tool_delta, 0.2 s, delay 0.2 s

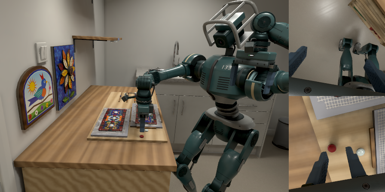R 11 393 793, 1 100 1, -2 -1 100, 34. L 373 142 647, 0 100 0, -55 0 84, 110. Base. Camera 449, 2 29 96, 100 -5 0

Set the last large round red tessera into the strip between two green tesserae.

R501489506501501500500 L500500500
